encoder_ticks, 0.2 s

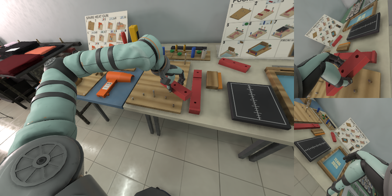R joints 108 91 -62 106 124 -89 51, 540 -272 1085, 0 0 -100, 94 34 0, 81, tips 13 -10 103, 18 89 104, 3 90 105. L joints 82 82 -52 126 96 -81 72, 514 194 940, 1 -1 -100, -94 34 -1, 31, tips 13 -17 104, 20 -61 106, 6 -61 106. Torso joints 143. Base. Head 36 35. Camera 201 52 1251, 49 49 -72, 57 -81 -16
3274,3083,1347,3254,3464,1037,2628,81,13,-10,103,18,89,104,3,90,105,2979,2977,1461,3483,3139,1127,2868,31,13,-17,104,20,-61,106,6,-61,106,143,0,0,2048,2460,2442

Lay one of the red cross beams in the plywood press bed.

3274,3083,1347,3255,3464,1037,2628,81,13,-10,103,18,89,104,3,90,105,2984,3019,1452,3513,3132,1091,2976,16,14,-31,101,20,-54,104,5,-53,103,143,0,0,2048,2460,2442
